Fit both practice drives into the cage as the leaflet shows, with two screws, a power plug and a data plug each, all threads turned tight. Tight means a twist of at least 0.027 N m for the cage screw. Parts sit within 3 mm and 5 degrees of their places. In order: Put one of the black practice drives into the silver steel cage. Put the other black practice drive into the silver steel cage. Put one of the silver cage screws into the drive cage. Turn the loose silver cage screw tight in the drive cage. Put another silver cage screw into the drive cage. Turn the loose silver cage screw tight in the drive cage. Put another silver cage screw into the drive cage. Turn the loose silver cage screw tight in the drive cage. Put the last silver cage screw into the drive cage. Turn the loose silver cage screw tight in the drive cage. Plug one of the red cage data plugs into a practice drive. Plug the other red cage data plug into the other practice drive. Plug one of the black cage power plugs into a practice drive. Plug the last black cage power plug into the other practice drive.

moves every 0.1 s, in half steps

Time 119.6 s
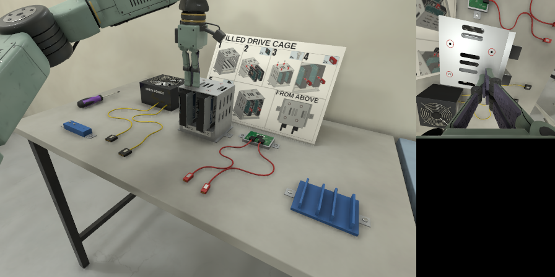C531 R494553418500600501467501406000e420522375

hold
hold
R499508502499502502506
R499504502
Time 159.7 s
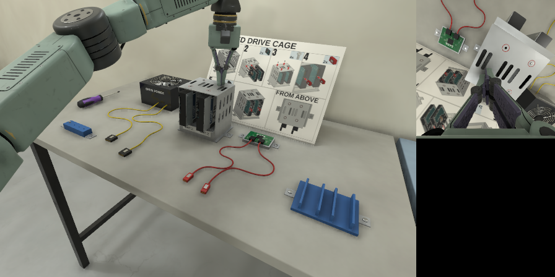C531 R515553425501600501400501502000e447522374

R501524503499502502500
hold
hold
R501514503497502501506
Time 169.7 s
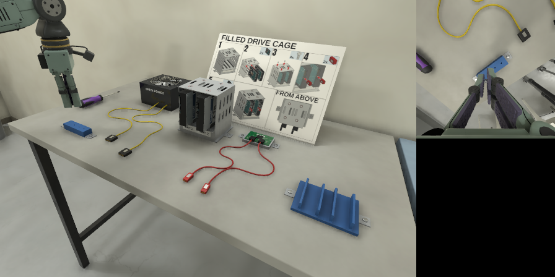C531 R407570414500600500545500411005e359525339

R604452507500410500500
R608454507500410500500
R605456508500410500500e562456541
R607456509500408500500e563476548
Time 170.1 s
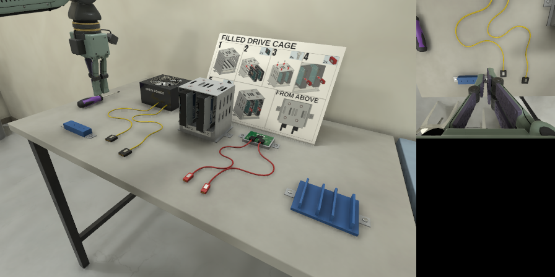C531 R429560416499600500590501456005e372514348

R608456507501410498500e565482547
R608458507501408498500e572488548
R606460506500410500500e576484544
R608464502500410500500e579490543
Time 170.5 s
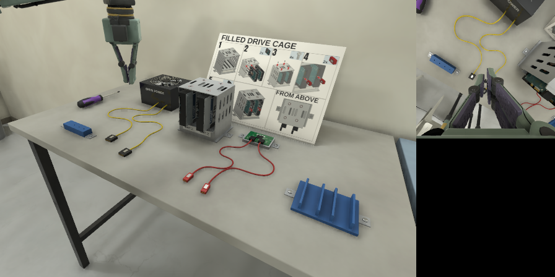C531 R451551417500600500598500520005e387511358

R611470497500410500500e579486534
R612480491501408498500e579494534
R611488488502410501500e579492527
R612496484502410501500e580504528
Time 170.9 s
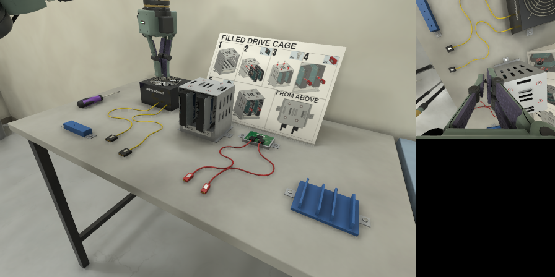C531 R474546416500600500567501575005e404509365

R615498481501408498500e584504526
R612502479501410498500
R605502480500416500500
R579510484500438500500
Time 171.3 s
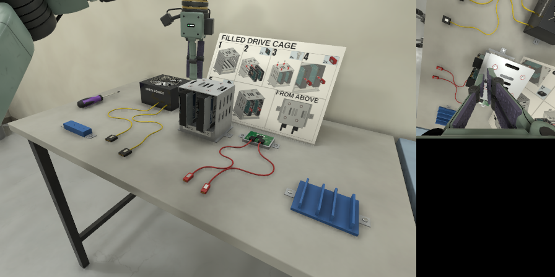C531 R498546411499600499509501600005e422508368

R542520494501464498500
R514524499501484498500
R504522500
R500514500
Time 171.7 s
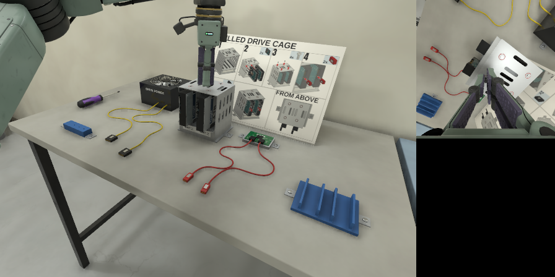C531 R504550410500600500492500600005e426508369

R500506500
hold
hold
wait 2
R500504500
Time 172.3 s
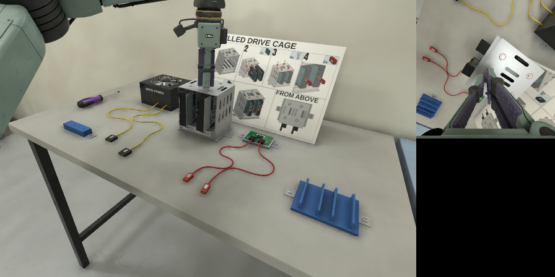C531 R504551410500600500493500600005e426509369

R502506501
hold
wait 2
R499502502
hold
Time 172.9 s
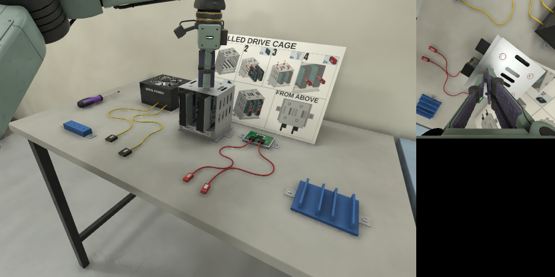C531 R504552411500600500493500600005e426509369

hold
R500502500
R500506500
R500506500
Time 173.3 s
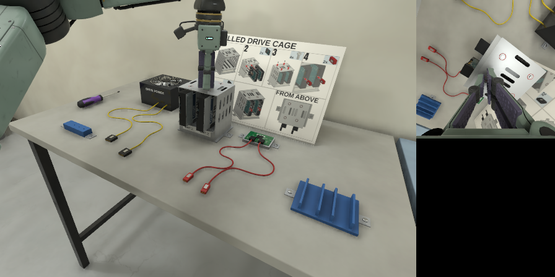C531 R504553411500600500493500600005e425509370

R500504500
hold
hold
R500502500
hold
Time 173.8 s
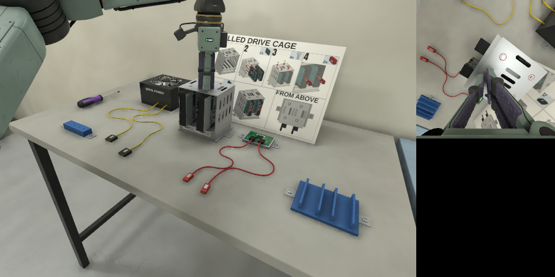C531 R504553411500600500493500600005e425510370

R500504500
hold
R500504500
R499504502500504500500
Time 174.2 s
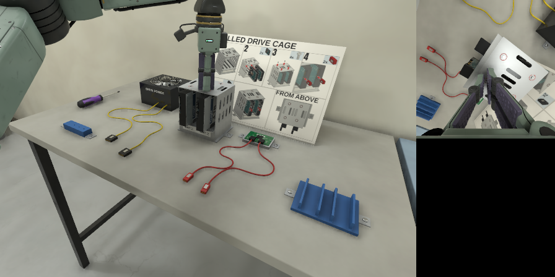C531 R504554411500600500493500600005e425510370

R498504504500528500500
R500504504500558500500
R501504507500586500500
R501504507500604500500
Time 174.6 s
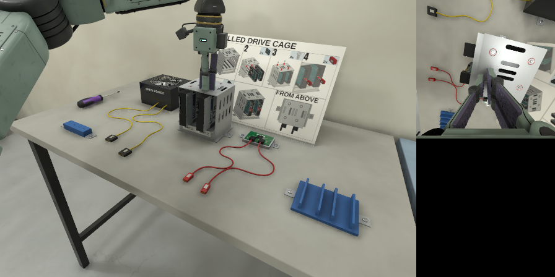C531 R504554411500600500537500593005e426512371

R502504508500612500500
R503504506500616500500
R504504505500618500500
R504504505500618500500
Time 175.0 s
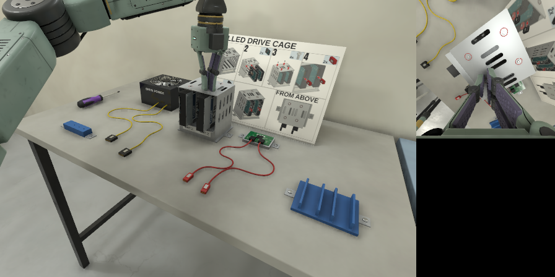C531 R505554412500600500594500535005e427516373

R505504503500616500500
R506504501500614500500
R506504501500618500500
R505504498500618500500
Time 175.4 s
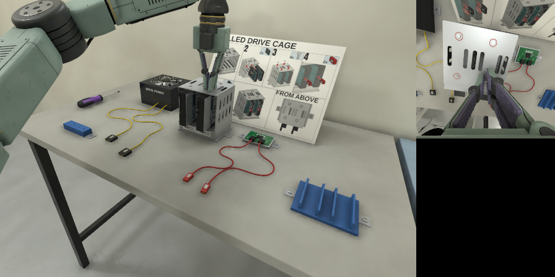C531 R506554412500600500590500456005e429519374

R505504498500616500500
R504504497500616500500
R503504495500616500500
R503504495500616500500e498500499
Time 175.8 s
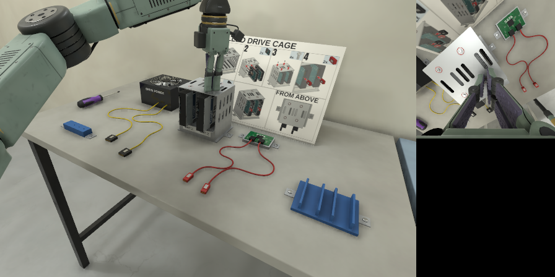C531 R507554411500600500530500405005e430522375

R500504496500616500500
R498504495500616500500
R498504495500616500500
R496504495500612500500e494492499
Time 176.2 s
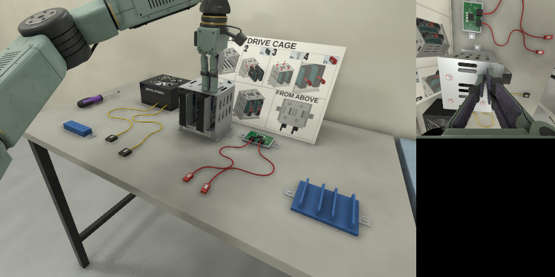C531 R507554410500600500450500413005e429523376

R497504496500600500500
R496504498500578500500
R497504501500544500500
R497504501500518500500
